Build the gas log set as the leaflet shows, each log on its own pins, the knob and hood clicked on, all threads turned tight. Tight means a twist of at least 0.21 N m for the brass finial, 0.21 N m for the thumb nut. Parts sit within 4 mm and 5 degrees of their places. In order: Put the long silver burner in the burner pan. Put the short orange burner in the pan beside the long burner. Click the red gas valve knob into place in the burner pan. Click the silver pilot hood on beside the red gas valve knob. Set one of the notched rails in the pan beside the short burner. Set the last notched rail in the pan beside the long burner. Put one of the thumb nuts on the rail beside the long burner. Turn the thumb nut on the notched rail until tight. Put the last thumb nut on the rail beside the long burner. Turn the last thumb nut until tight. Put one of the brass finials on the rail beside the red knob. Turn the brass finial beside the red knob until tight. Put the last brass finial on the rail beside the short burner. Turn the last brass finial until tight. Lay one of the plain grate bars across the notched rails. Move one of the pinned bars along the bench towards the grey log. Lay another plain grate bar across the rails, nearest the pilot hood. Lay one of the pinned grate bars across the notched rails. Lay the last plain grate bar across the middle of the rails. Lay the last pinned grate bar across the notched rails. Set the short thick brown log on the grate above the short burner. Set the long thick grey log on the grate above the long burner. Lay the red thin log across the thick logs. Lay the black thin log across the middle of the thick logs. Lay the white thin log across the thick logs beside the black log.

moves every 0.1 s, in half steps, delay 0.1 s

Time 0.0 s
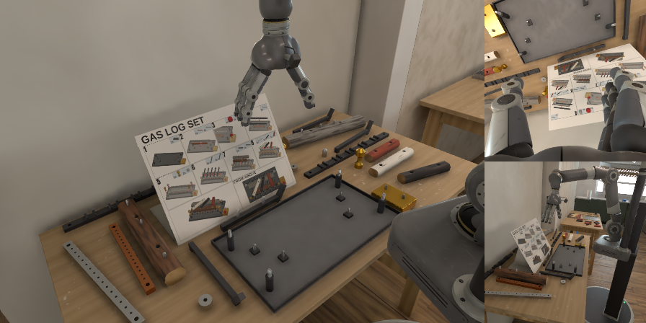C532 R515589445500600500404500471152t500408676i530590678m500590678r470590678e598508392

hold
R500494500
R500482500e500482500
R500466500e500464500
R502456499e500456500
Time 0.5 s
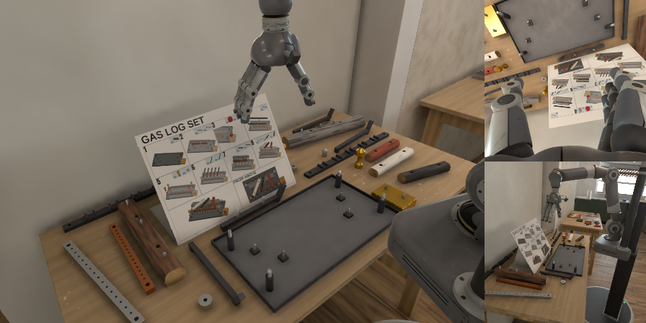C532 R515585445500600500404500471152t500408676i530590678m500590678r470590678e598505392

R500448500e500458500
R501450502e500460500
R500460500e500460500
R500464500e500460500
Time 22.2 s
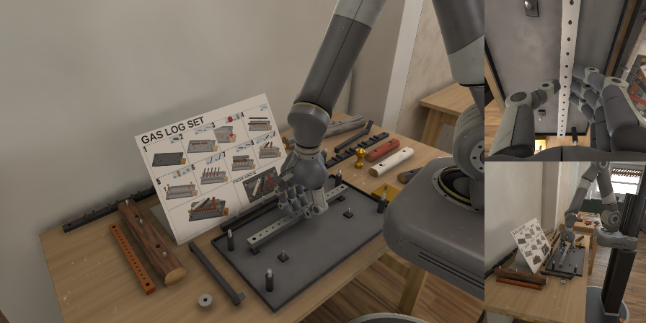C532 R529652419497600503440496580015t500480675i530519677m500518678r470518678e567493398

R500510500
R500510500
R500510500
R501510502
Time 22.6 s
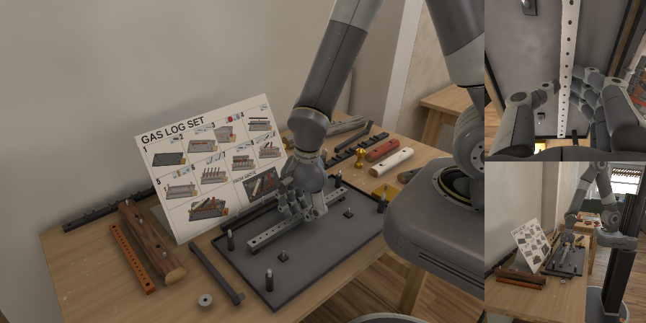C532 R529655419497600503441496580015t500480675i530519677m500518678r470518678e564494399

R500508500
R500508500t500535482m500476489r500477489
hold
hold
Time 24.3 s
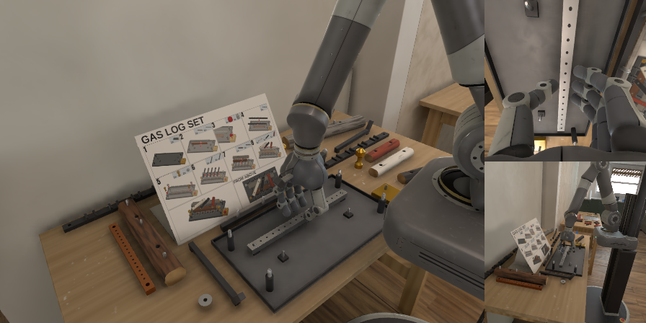C532 R527648418498600503438496578025t500475675i530523677m500524678r470523678e570491395

R405472481499462498500m500499500
R384482477499454498500
R377482475499452498500t500500501
R379482474500452500500
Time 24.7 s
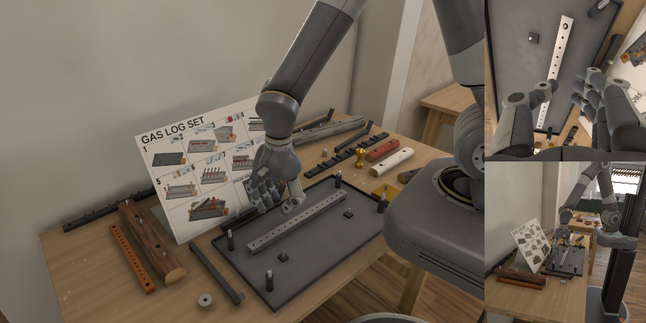C532 R509642415498600503421497561025t500475675i530523678m500523678r470523678e565493395

R377482475500452500500
R377482475500452500500
R375482476498452501500
R377482475498452501500
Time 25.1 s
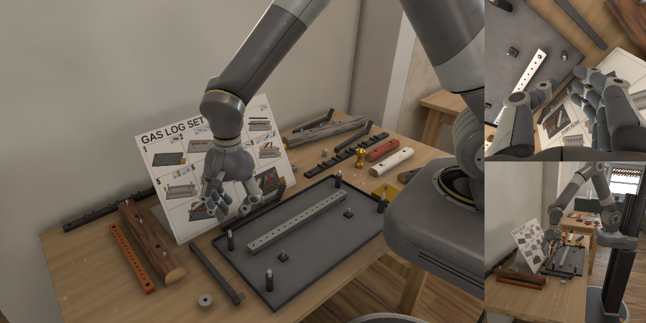C532 R478638408499600502403499522025t500475676i530523678m500523678r470523678e549503398

R377482475499452503500
R377490475499452503500
R378500477501452502500
R380516476501454502500
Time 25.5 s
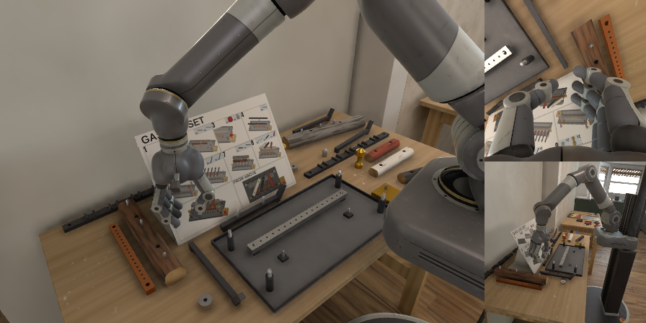C532 R451635402499600500401499485025t500475676i530523678m500523678r470523678e534517400

R384534477499456503500
R396542478499460503500
R409540484500464504500
R425530486500470504500
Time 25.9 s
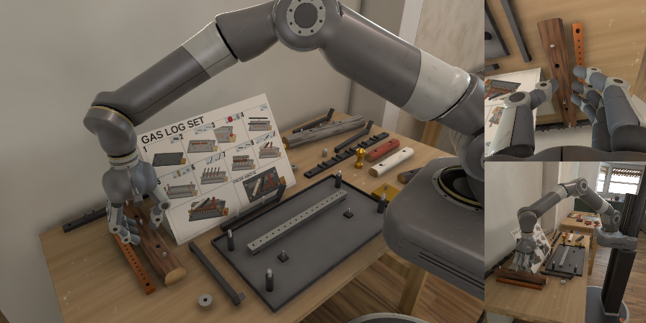C532 R429641398500600499410499457025t500475676i530523678m500523678r470523678e521534399

R447522492502480504500
R468514496502488504500
R487504499
hold
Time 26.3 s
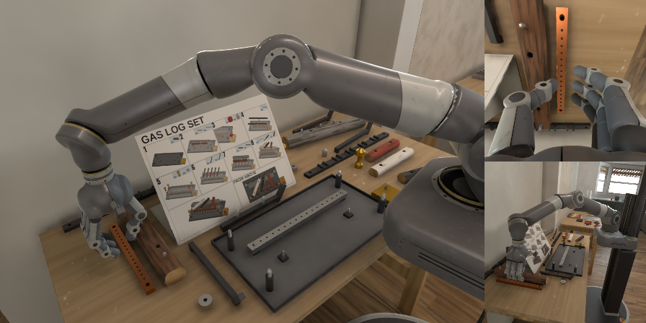C532 R416647395498600499419498442025t500475676i530523678m500523678r470523678e512551395

hold
hold
R501512502498500501500
R502524504
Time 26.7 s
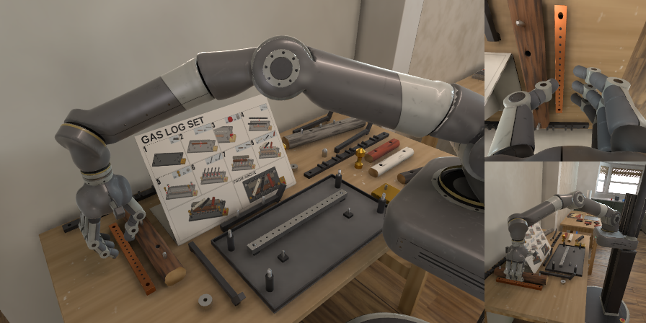C532 R416646395498600499419498442025t500475676i530523678m500523678r470523678e513550395

R502532504
R501532502
R501528502500498500500
R501520502
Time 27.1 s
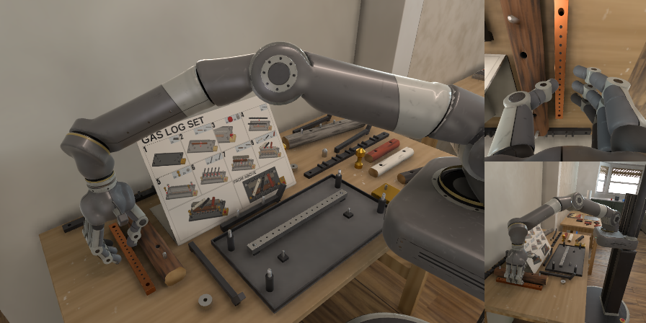C532 R416654396498600499419497442025t500475676i530523678m500523678r470523678e512554396

R501512502
hold
R503504503
R507504506t500496500i500504500m500504500r500504500
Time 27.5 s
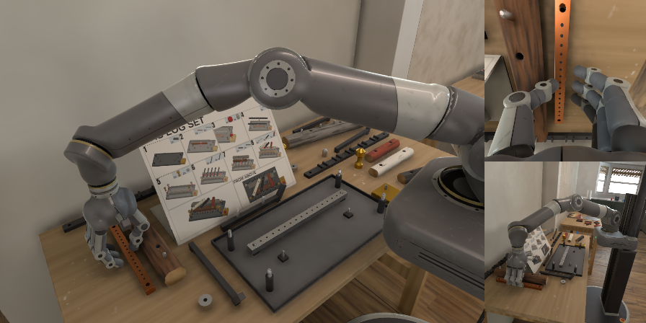C532 R416656396498600498419497441025t500475676i530523678m500523678r470523678e511555396

R509502507t500495500i500505500m500505500r500505500
R512500508t500495500i500503500m500503500r500503500
R512500508t500488500i500508500m500507500r500507500
R510502509t500490500i500503500m500503500r500503500
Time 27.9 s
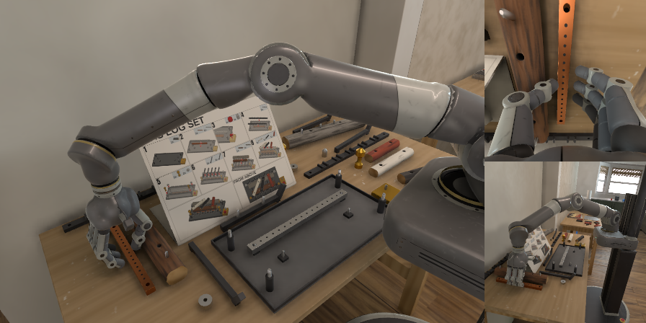C532 R418656397498600499419497441029t500474675i530527678m500527678r470527678e512552398

R504504505t500481500i500510500m500510500r500510500
R498504501t500480501m500508500
R497502499t500481501
Rt500486500
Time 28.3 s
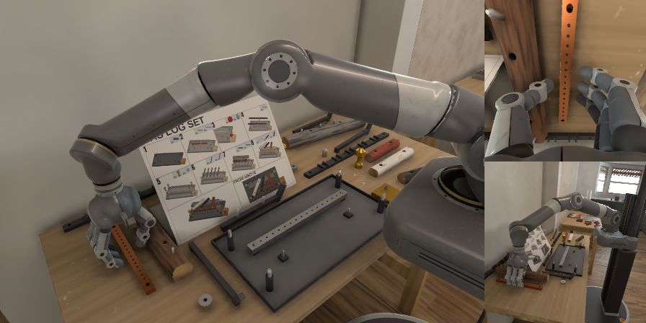C532 R418656397498600499419498441050t500462675i530535678m500535678r470535678e512553398

R503502501
Rt500507501i500490500m500491500r500491500
Rt500510501i500489500m500488500r500488500
Rt500511501i500494500m500494500r500490500
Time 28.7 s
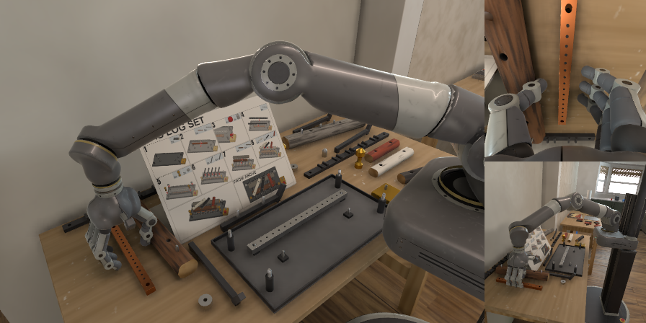C532 R418657397498600499419497441054t500456676i530533678m500534678r470534678e512553398

Rt500512500i500495500m500495500
Rt500504499i500496499m500497499
Rt500516495i500489497m500488497r500491497
Rt500505500i500499500m500499500r500499500
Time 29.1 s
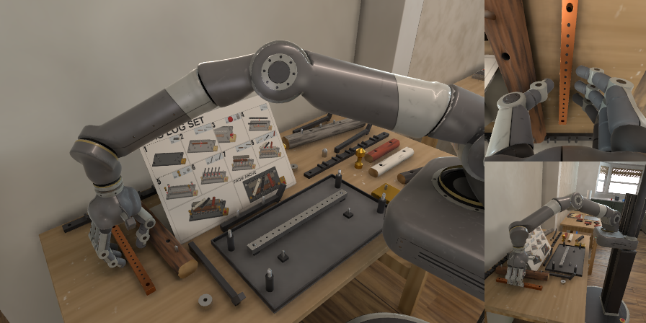C532 R418657397498600499419497441036t500467676i530526678m500527678r470526678e512553398

Rt500512497i500495499m500495499r500495499
Rt500498502i500504501m500504501r500504501
Rm500503501r500503501
Ri500504501
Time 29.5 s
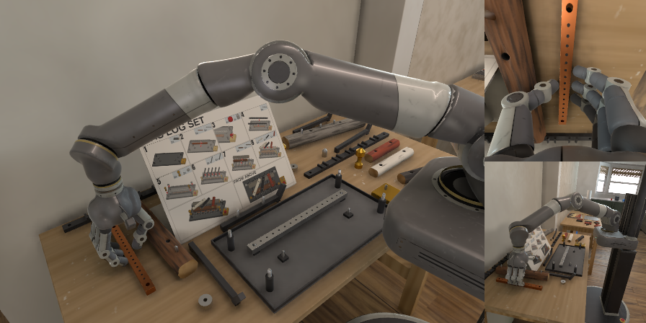C532 R418656397498600499419497441023t500476674i530522677m500522677r470522677e512553398

hold
hold
R500510500
R501518502500502500500
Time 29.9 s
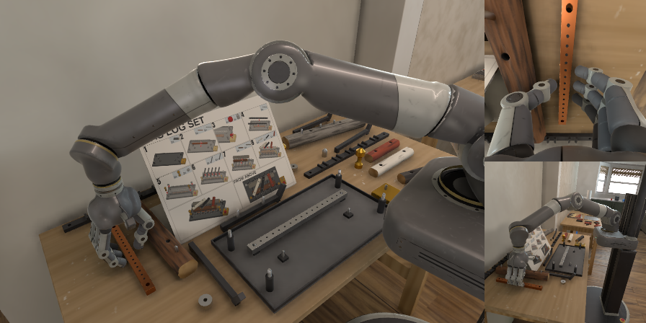C532 R418657397498600499419497441030t500472676i530526678m500526678r470525678e512553398

R503516501
R500508500t500503500i500496500m500496500r500496500
Rt500504500i500495500m500495500r500495500
R500502500t500504500i500495500m500495500
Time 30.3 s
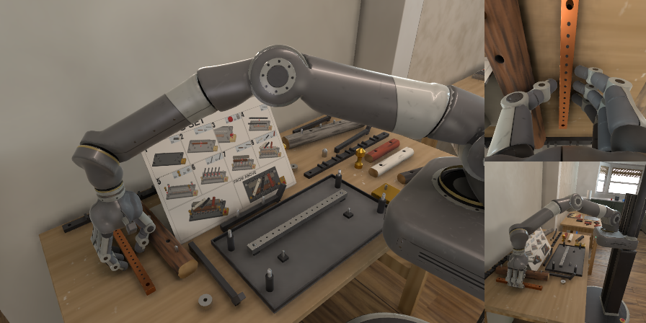C532 R418660397498600499419497442026t500474676i530523678m500523678r470523678e512555398

Rt500504500i500495500m500495500r500495500
Rt500504500i500495500m500495500r500495500
Rt500504500i500495500m500495500r500495500
Rt500501500i500499500m500499500r500499500
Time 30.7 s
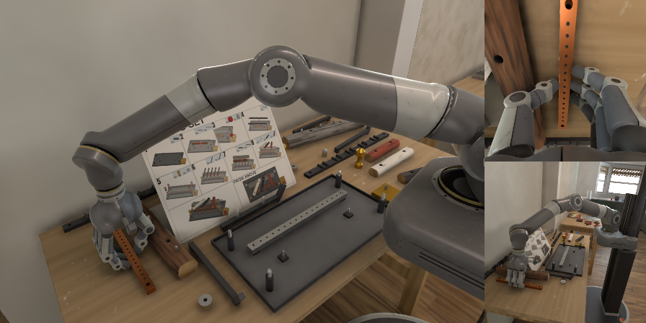C532 R418660397498600499419497442019t500476676i530518679m500518679r470519679e512554398

Rt500515494i500493497m500492497r500493497
Rt500530485i500485493m500485493r500485493
R502498499t500540477i500479490m500478490r500479490
R504480498t500538478m500479491
R508456494i500479491m500479491r500479491
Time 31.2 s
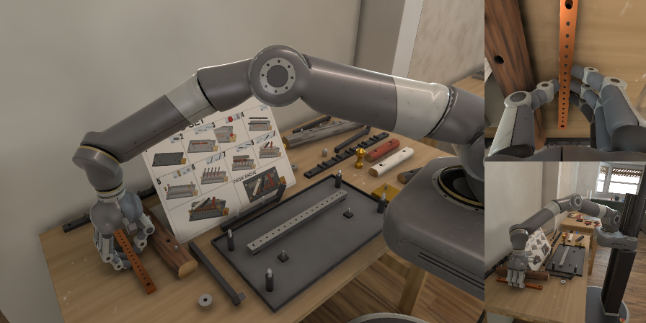C532 R419660397498600499419497442015t500479675i530517678m500517678r470518677e512554398

R529432481t500537479
R555422466
R577426455
R592438451
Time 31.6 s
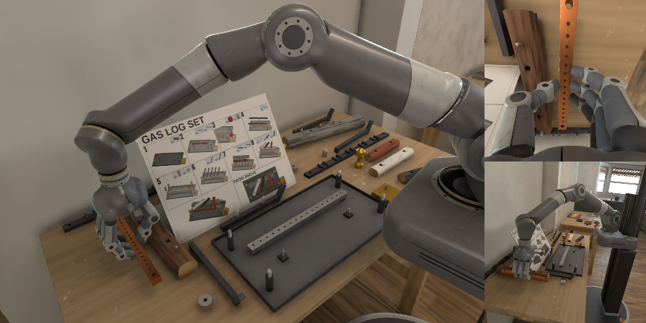C532 R430643390497600499419497442015t500479674i530517678m500518678r470518677e521533397

R604444453
R614448457499502498500
R623464467499518498500
R629484481498538496500
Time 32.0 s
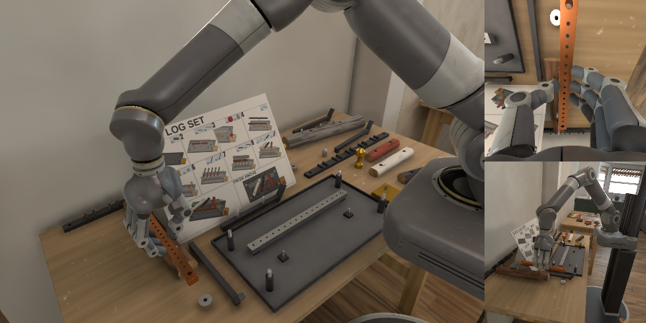C532 R454633381496600499415496447015t500479674i530517678m500517678r470518677e539510395

R631500498498558496500
R631512517498574496500
R625516539498580496500
R618516559500580496500
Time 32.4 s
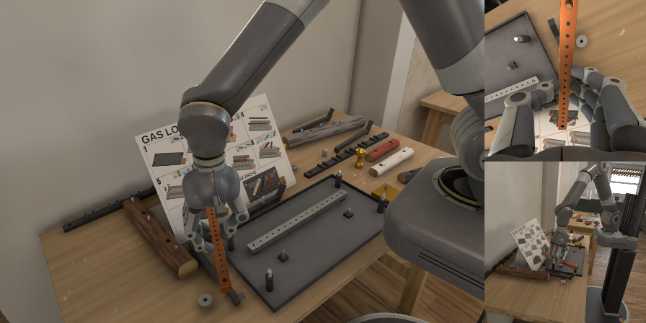C532 R483635385497600500400497496015t500479674i530517678m500518678r470518677e556497390

R606518577501578497500
R595518588499574498500
R583516600499568498500
R573516608502562499500
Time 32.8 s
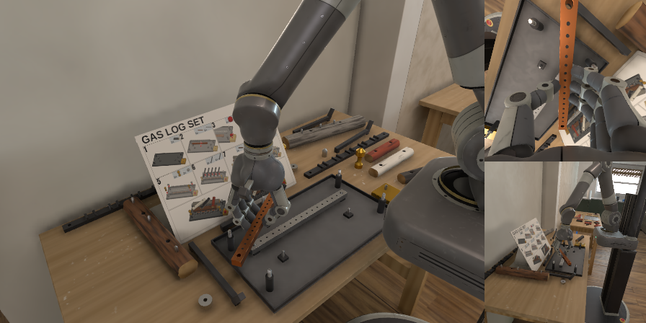C532 R503638401497600501411497546015t500479674i530517678m500517678r470518677e564492391

R561518607502556499500
R551520598502548499500
R535522574502534499500
R519522546502520499500
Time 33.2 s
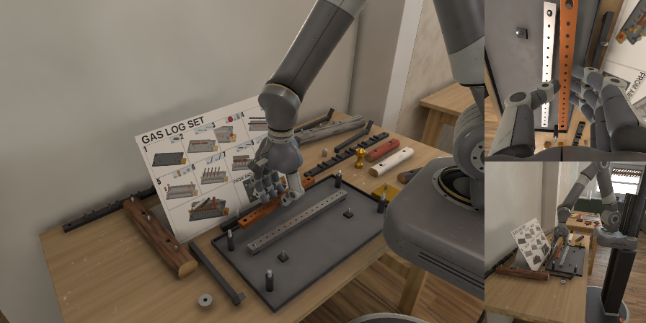C532 R516643425498600502439497579015t500479674i530517678m500518678r470518677e567493398

R509514522
R502504506500502500500
hold
hold
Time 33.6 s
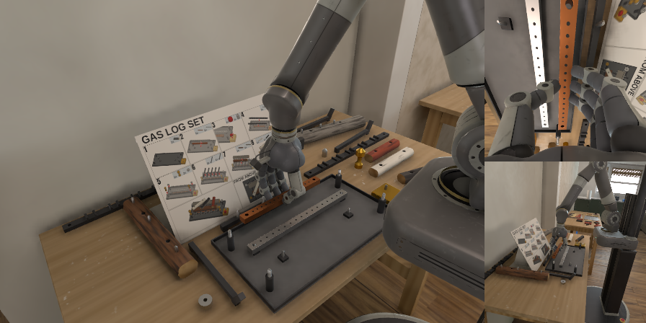C532 R517645428498600502442497582015t500479674i530517678m500518678r470518677e566494400

hold
B493500500
B479500500
B464500500
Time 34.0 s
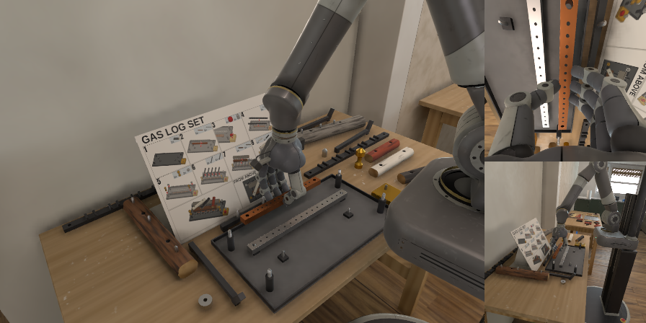C532 R519646426498600502442498581015t500479674i530517678m500518678r470518677e569494397

B454500501
B450500501
B454500501
B464500500
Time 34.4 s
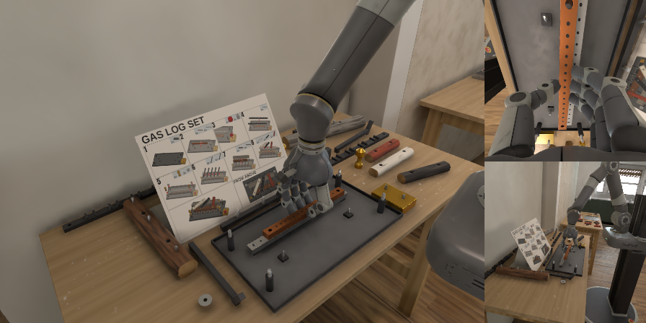C532 R534645410498600502442497581015t500479674i530517678m500517678r470518677e583494382

B479500500
hold
hold
Rt500536480m500478490
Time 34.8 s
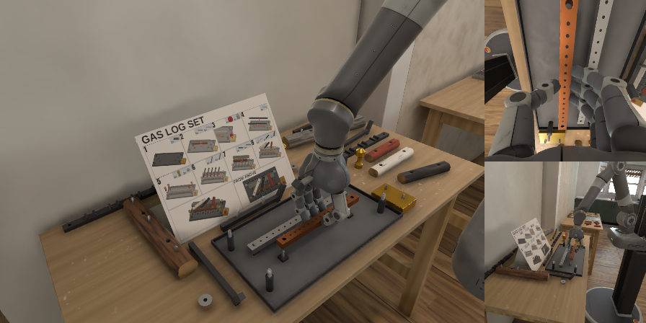C532 R538645406498600502442497581015t500479674i530517678m500518678r470518677e587494377

hold
hold
hold
R501506502
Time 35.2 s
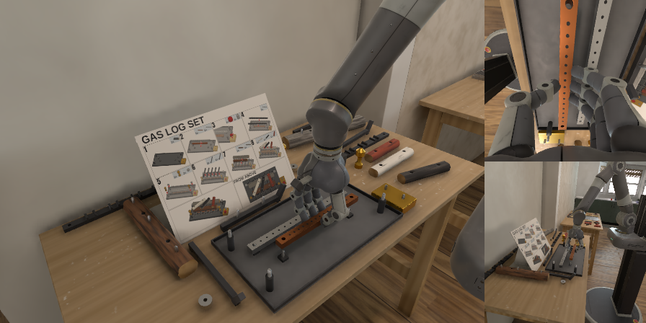C532 R538645406498600502442497581015t500479674i530517678m500517678r470518677e587494378

R502514504
R500516504502500499500
R498514505
hold
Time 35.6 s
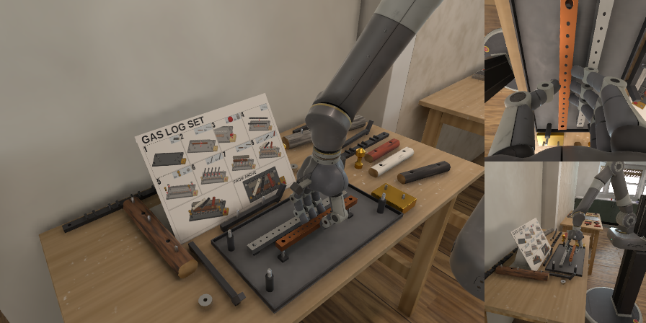C532 R538648407498600503442497581015t500479674i530517678m500517678r470518677e585495379

hold
hold
hold
R500500500
R501504497501500502500
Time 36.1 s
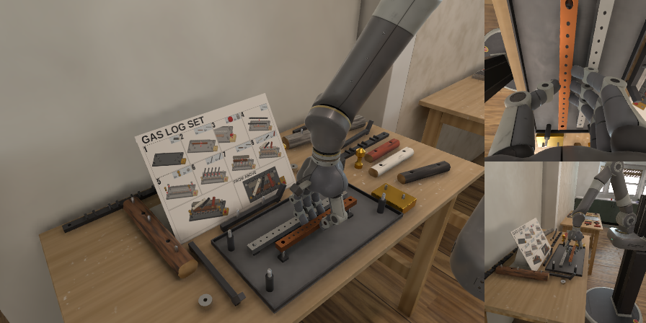C532 R538649407498600503442497581015t500479674i530517678m500517678r470518677e584496379

R503508497
R503510497503500503500
R502510499
R502510499
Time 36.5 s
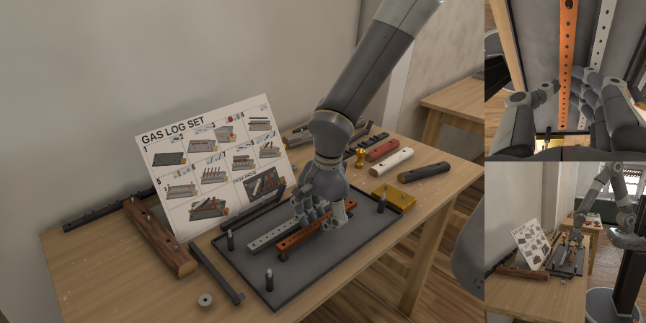C532 R538651407497600504442494581015t500479674i530517678m500517678r470518677e583496379

R500510500
R500510500
R500510500
R500510500
